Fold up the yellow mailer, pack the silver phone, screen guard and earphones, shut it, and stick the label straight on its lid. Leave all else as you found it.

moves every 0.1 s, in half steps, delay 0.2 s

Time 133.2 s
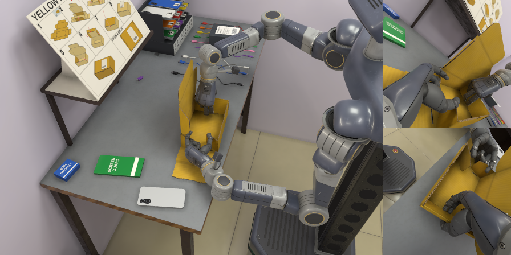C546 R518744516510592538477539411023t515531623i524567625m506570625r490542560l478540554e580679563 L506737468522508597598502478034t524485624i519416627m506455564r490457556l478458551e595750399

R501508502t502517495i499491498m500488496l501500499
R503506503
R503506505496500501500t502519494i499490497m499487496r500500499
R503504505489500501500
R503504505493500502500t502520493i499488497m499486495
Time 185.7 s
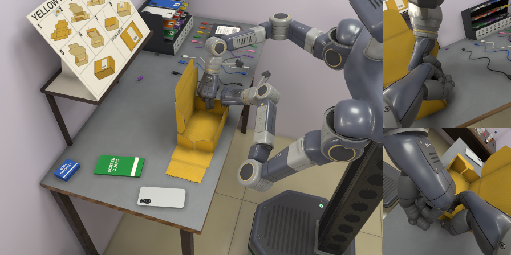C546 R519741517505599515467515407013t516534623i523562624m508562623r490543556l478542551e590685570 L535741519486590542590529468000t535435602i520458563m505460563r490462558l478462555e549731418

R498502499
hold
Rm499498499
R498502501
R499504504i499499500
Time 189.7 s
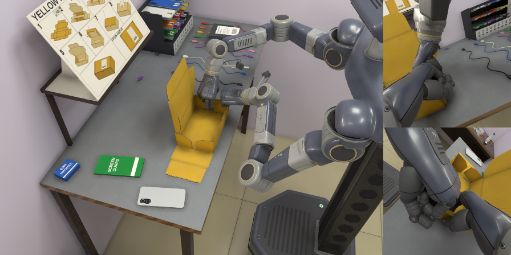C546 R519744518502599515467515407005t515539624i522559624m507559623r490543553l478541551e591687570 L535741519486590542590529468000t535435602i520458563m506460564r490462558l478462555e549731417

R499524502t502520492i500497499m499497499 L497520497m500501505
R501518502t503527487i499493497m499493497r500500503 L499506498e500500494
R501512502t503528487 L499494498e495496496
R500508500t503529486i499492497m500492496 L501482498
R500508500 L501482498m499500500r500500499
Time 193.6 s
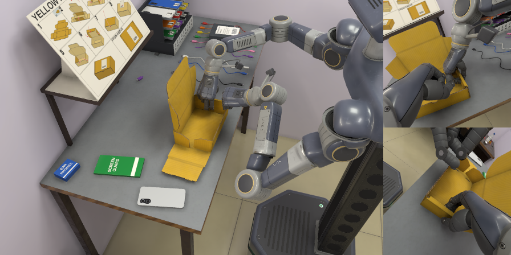C546 R519744518503599515468515407004t516539624i523559624m506558622r490543553l478541551e591688570 L534723496489592538592524468000t535435602i520458563m505460564r490463559l478462555e546728406

L454452435497502489500
L448452441497506489500
L443450446497508489500
L439448451499510489500e476460468
L439446453501510488500
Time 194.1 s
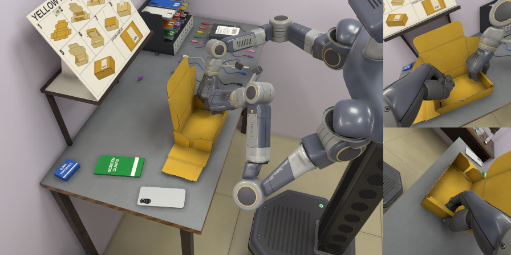C546 R519744518503599515467515407004t516539624i523559624m506558622r490543554l478541551e591688570 L522710477501594534593512465000t535435602i520458563m505460564r490463559l478462555e542723396

L437446452501510488500
L437448452501510490500
L442452456500508492500
L466470473500504494500
L490490493501502498500
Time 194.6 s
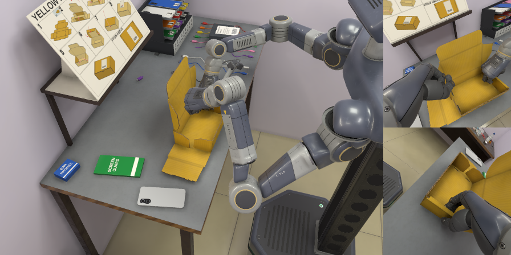C546 R519744518503599515467515407004t516539624i523558624m506558622r490543554l478541551e591688570 L505695463514593534590502456000t535435602i520458563m505460564r490463559l478462555e535711390

hold
hold
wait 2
L503502503
hold
hold
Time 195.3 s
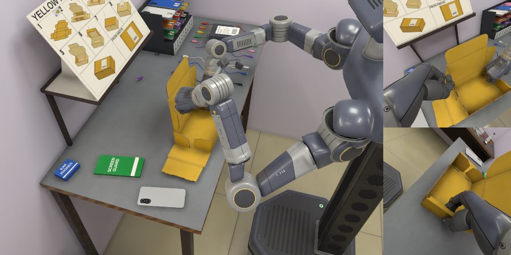C546 R519744518503599515467515407004t516539624i523558624m506558622r490543554l478541551e591688570 L501691459517593534589500454000t535435602i520458563m505460564r490463559l478462555e534708389

L502500501
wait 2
Lt499501502i500502504
Lt499512511i500506524m500499502
Lt495534523i500488552m501499505r500500501l500500501
Lt490560521i498451558m501498507r500498505l500500503
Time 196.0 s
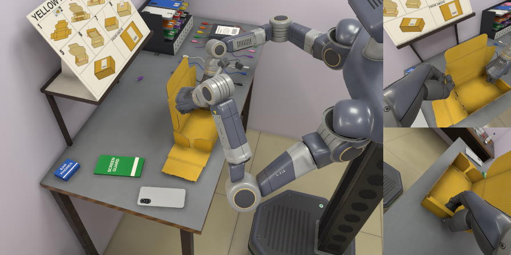C546 R519744518503599515467515407004t516539624i523558624m506558622r490543554l478541551e591688570 L501692460517593534589500454000t535436603i520460566m505460564r490463559l478462555e534708389

Lt483561510i498438539m501499506r500499505l501500503
Lt486540501i496452510m500498505
Lt489522496i496477497m500498504r500500502l501500501
Lt494510497i497489497r500499501l500499501
Li499493498r500499501
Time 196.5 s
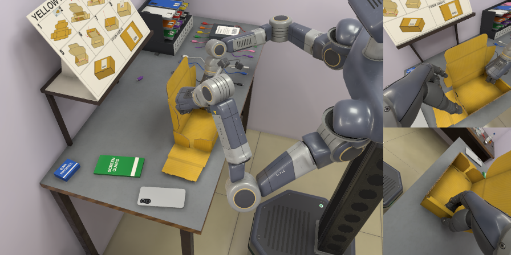C546 R519744518503599515467515407004t516539624i523558624m506558622r490543554l478541551e591688570 L501692460517593534589500454059t519505625i517404626m506458572r490461564l479462558e534708389

Lt499503499i500496499r500499501l500499501
Lt500501500r500499501
Lr500499501l500500501
hold
hold
hold
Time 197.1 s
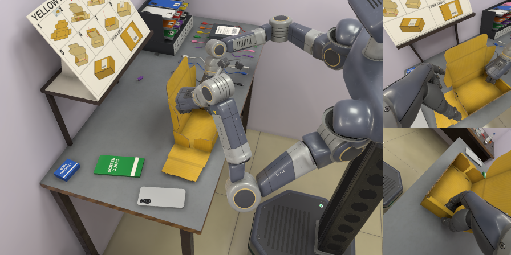C546 R519744518503599515467515407004t516539624i523558624m506558622r490543554l478541551e591688570 L501692460517593534589500454072t515513623i515395624m506456574r490460565l479461559e534708389

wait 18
L475512516504492495500t500495502i500511502
L449524531507484492500t500488502i500518498
L439530538507482490500t500489501i500516496
L439530538507482490500t500489499i500513488e496500522
L441530537507482490500t500491494i501512485e494498521
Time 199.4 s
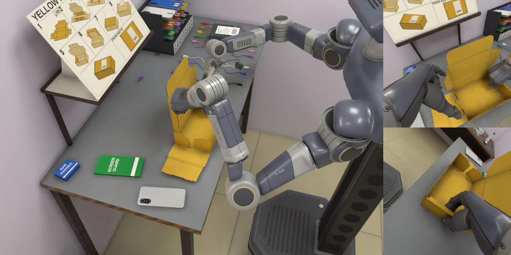C546 R519744518503599515467515407004t516539624i523558624m506558622r490543554l478541551e591688570 L496694463518591537591498459061t515507624i515405625m506456574r490460566l478461560e533709391

L446528534509486492500t500489488i501510488
L467530526507510498500t500488484i500503494
L493532517505536504500t501489487i500501499
L505532512505546506500t500495497i501504499m500500499
L505530510507546506500t500499498i500501500m499500500
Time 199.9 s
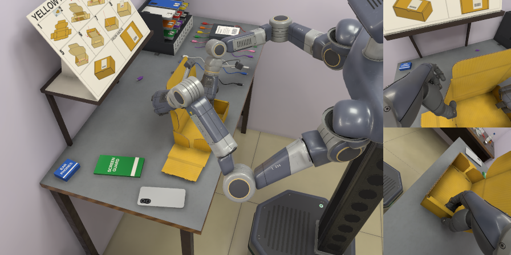C546 R519744518503599515467515407004t516539624i523559624m506558622r490543554l478541551e591688570 L481702473523587544594493466033t516488614i516424608m506456574r490460566l478461560e532709397

L504530507506542508500t500499499m499500500
L505528506504534507500t500498497m500500501
L503516503503520505500m501500500
hold
hold
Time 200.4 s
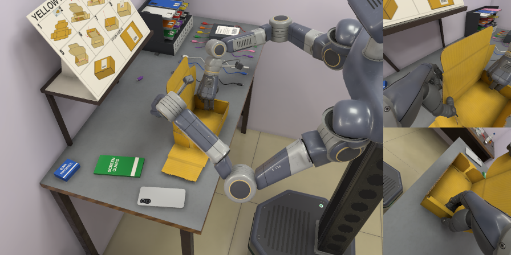C546 R519744518503599515467515407004t516539624i523559624m506558622r490543554l478541551e591688570 L483711475534586537573500432026t516482607i516425608m506456574r490460566l478461560e534712399

hold
hold
hold
L500498500
hold
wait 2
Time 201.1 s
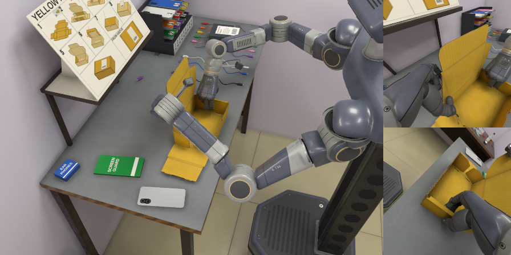C546 R519744518503599515467515407004t516539624i523559624m506558622r490543554l478541551e591688570 L483711475535587536571501429025t516481606i516425608m507456574r490460566l478461560e534712399

L505504497504514509500t501496500i501505500
L509506496507530519500
L509506496508534521500t501498500i500501500
L509506496508534521500t500496499i501505498m500500499r500500499l500499499
L509504498506536521500t500489497i502511495m500500497r500500497l501500497
L508502500506536523500t501484496i503516493l501499497
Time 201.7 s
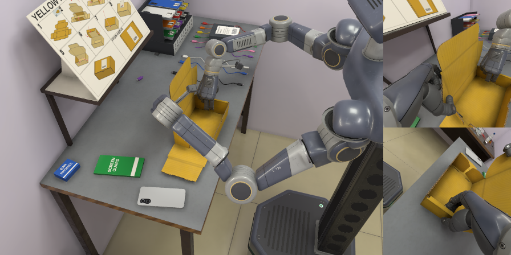C546 R519744518503599515467515407004t516539624i523559624m506558622r490543554l478541551e591688570 L484712474531589534557512419023t517480606i517427608m507456574r490460566l478461560e534713398

L508502500506534523500t501486496m500500497r500500497e496492499
L507500498506534523500t501491498i501509498m500500497r500500497l501500498
L506498495506534523500t500498501i500502502m500500497l500500498
L505498497508532523500t500502502i500500503m500500497r500500497l500500498
L505500497508532523500t499504502i499498503m500500497l500500498
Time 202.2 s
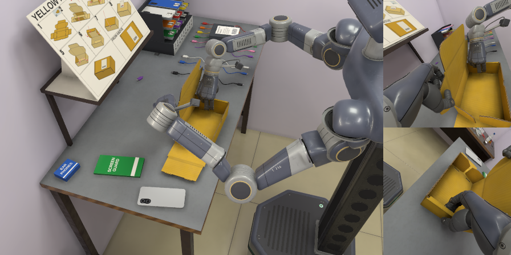C546 R519744518503599515467515407004t516539624i523559624m506558622r490543554l478541551e591688570 L485713473522592531524526406003t518466603i519439603m507456570r490460562l479460556e534712398

L504500499508534523500t499502501i500500502m500500497r499499498l500499498
L504500501508534523500t499500500m500500499l500499499
L504500501506532521500i500501500m500500501r499499500l500499500
L502500501505520512500m500500502r500499502l500500502
Lt499500500m500500503
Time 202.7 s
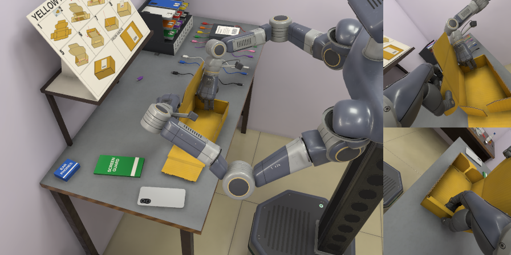C546 R519744518503599515468515407004t516539624i523558624m506558622r490543554l478541551e591688570 L486712472512594533487535407006t519469606i518439606m507456566r490459559l479460553e532710400

Lt499501501i500500501r500500503l501501502
Lm500500503l501501502
L502500501499502502500i500499501r500501502
L499500502500516506500m500500502r500501502l500500502
L499498504499532510500m500500502
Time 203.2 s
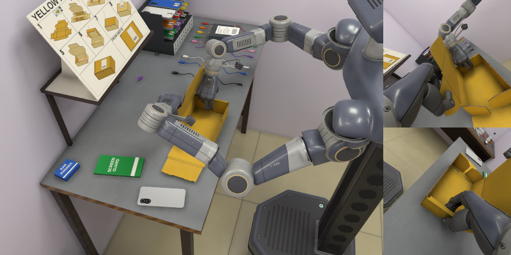C546 R519744518503599515468515407004t516539624i523558624m506558622r490543554l478541551e591688570 L486712472510593535477536410007t518469606i518439607m507456570r490459562l479460556e532709401

L498496506499540510500i500501500r500500502
L498496506501538511500
L499498504500524508500i500501500
L502498501499506502500t498506500i499492500m500500501l500501501
L502500501500484494500
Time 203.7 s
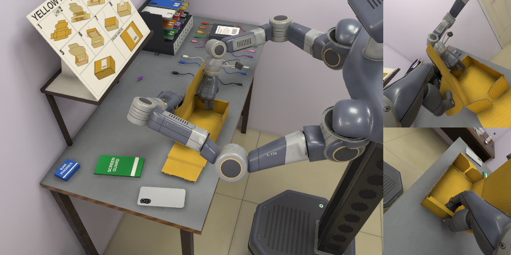C546 R519744518503599515468515407004t516539624i523559624m506558622r490543554l478541551e591688570 L485712473511594532449533421007t519469606i518438608m507457572r490460564l478460558e527699407

L500500500497468489500
L498500499498462487500e513534470
L500500500498460487500t500501500
L500500500498460487500
L499500502498462485500
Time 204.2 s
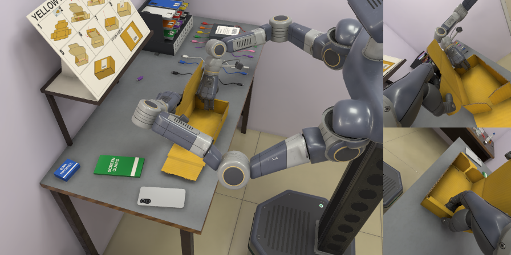C546 R519744518503599514467515407004t516539624i523558624m506558622r490543554l478541551e591688570 L485712473512594533471535411016t517475606i517431608m507457573r490460565l478461559e529703404

L498500501496462484500
L495498503494462484500m500500501r500500501l501500501
L494498505495464482500
L494500505497472482500r500500501
L497500503498486491500
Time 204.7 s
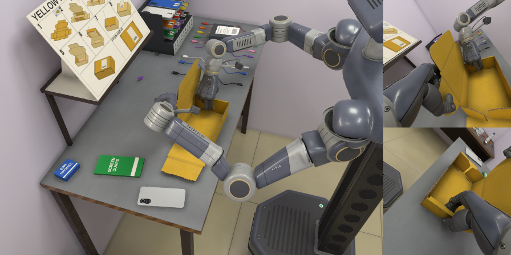C546 R519744518503599515467515407004t516539624i523558624m506558622r490543554l478541551e591688570 L484711473513593533510532406017t517476606i517430608m507457573r490460565l479461559e533711399

hold
hold
R500500500500500500500
hold
hold
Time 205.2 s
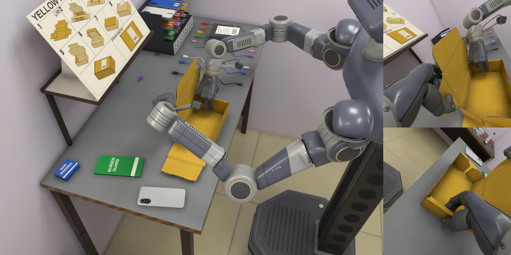C546 R519744518503599515467515407004t516539624i523559624m506558622r490543554l478541551e591688570 L483711474516593534521530407017t517476606i517430608m507457574r490460566l479461560e534712399

hold
hold
Lm499500501
R504504499 L502500501500498500500
R505508497497502497500 L500500500499496498500
R507514498495502494500 L499500502498490493500
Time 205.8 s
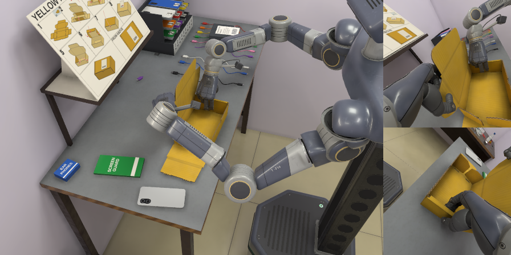C546 R518744518503599515468515407004t516540624i523559624m506558623r490544555l478541551e591688570 L483711474516593534521530407017t517476606i517430608m506457574r490460566l479461560e534713399

L494498505496478486500
L492500506495468482500
L490500507494466479500
L490498505495470482500
L495498503496482491500
